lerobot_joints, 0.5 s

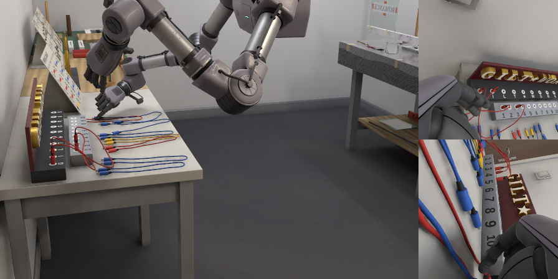R joints 17 35 54 106 -56 -139, 559 -449 20, 73 1 -68, 23 94 26, 10, tips 15 29 125, 22 64 125, 5 43 75, -11 40 66, -27 38 59. L joints 29 38 112 84 -100 69, 498 250 369, -33 -83 -46, -84 2 55, 96, tips 15 12 123, 26 -105 124, 5 -106 125, -16 -106 122, -40 -102 103. Torso joints 586. Base. Camera 500 1646 648, -17 -93 -34, -98 18 0
{"right_j1.pos": 16.9, "right_j2.pos": 35.1, "right_j3.pos": 53.9, "right_j4.pos": 105.6, "right_j5.pos": -56.4, "right_j6.pos": -139.2, "right_grip.pos": 11, "right_thumb_x.pos": 15.3, "right_thumb_y.pos": 28.5, "right_thumb_z.pos": 124.5, "right_index_x.pos": 22.0, "right_index_y.pos": 64.4, "right_index_z.pos": 125.4, "right_middle_x.pos": 5.0, "right_middle_y.pos": 43.4, "right_middle_z.pos": 74.6, "right_ring_x.pos": -11.3, "right_ring_y.pos": 40.0, "right_ring_z.pos": 66.0, "right_little_x.pos": -27.0, "right_little_y.pos": 37.5, "right_little_z.pos": 59.2, "left_j1.pos": 29.3, "left_j2.pos": 37.7, "left_j3.pos": 111.5, "left_j4.pos": 84.0, "left_j5.pos": -100.3, "left_j6.pos": 68.8, "left_grip.pos": 100, "left_thumb_x.pos": 15.0, "left_thumb_y.pos": 12.0, "left_thumb_z.pos": 123.1, "left_index_x.pos": 25.9, "left_index_y.pos": -105.4, "left_index_z.pos": 124.4, "left_middle_x.pos": 5.0, "left_middle_y.pos": -106.2, "left_middle_z.pos": 125.3, "left_ring_x.pos": -16.1, "left_ring_y.pos": -106.3, "left_ring_z.pos": 121.7, "left_little_x.pos": -39.7, "left_little_y.pos": -102.1, "left_little_z.pos": 103.2, "t1.pos": 585.9, "forward.pos": 0.0, "left.pos": 0.0, "turn_left.pos": 0.0}

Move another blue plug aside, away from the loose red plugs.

{"right_j1.pos": 18.2, "right_j2.pos": 34.2, "right_j3.pos": 50.5, "right_j4.pos": 105.8, "right_j5.pos": -57.1, "right_j6.pos": -141.7, "right_grip.pos": 11, "right_thumb_x.pos": 15.2, "right_thumb_y.pos": 28.6, "right_thumb_z.pos": 124.5, "right_index_x.pos": 22.2, "right_index_y.pos": 64.6, "right_index_z.pos": 125.6, "right_middle_x.pos": 5.0, "right_middle_y.pos": 43.4, "right_middle_z.pos": 74.7, "right_ring_x.pos": -11.5, "right_ring_y.pos": 39.9, "right_ring_z.pos": 66.1, "right_little_x.pos": -27.3, "right_little_y.pos": 37.5, "right_little_z.pos": 58.5, "left_j1.pos": 29.3, "left_j2.pos": 37.9, "left_j3.pos": 111.5, "left_j4.pos": 84.1, "left_j5.pos": -100.3, "left_j6.pos": 68.8, "left_grip.pos": 100, "left_thumb_x.pos": 15.0, "left_thumb_y.pos": 12.0, "left_thumb_z.pos": 123.1, "left_index_x.pos": 25.9, "left_index_y.pos": -105.4, "left_index_z.pos": 124.4, "left_middle_x.pos": 5.0, "left_middle_y.pos": -106.2, "left_middle_z.pos": 125.3, "left_ring_x.pos": -16.1, "left_ring_y.pos": -106.3, "left_ring_z.pos": 121.7, "left_little_x.pos": -39.7, "left_little_y.pos": -102.0, "left_little_z.pos": 103.2, "t1.pos": 585.7, "forward.pos": 0.0, "left.pos": 0.0, "turn_left.pos": 0.0}
